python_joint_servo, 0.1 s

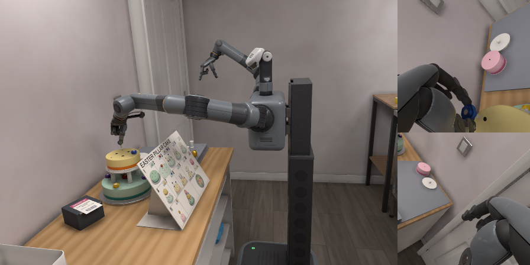R joints 120 111 -86 83 119 -92 -22, 462 -529 435, -1 0 -100, 90 43 -1, 71, tips 17 -13 122, 29 104 124, 6 43 75, -13 40 66. L joints 99 68 -91 75 119 -49 -32, 729 259 245, 18 8 -98, -64 77 -6, 9, tips 16 -29 123, 25 -64 125, 6 -45 64, -13 -42 57. Torso joints 618. Base. Camera -22 1496 671, 26 -92 -29, -96 -25 -8
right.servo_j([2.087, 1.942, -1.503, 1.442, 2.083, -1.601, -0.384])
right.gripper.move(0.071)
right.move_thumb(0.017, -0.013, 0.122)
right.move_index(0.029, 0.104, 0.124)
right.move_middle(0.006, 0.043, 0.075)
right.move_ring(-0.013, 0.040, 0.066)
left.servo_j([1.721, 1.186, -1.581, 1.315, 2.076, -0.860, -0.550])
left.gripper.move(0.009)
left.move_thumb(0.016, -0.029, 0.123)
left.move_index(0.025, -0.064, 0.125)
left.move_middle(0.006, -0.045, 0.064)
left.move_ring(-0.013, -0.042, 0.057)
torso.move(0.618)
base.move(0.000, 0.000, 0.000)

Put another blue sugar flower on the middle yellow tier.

right.gripper.move(0.070)
right.move_thumb(0.016, -0.013, 0.122)
right.move_index(0.029, 0.105, 0.124)
left.servo_j([1.716, 1.188, -1.582, 1.320, 2.074, -0.855, -0.550])
left.gripper.move(0.000)
left.move_thumb(0.019, -0.043, 0.120)
left.move_index(0.024, -0.050, 0.120)
left.move_ring(-0.013, -0.041, 0.057)
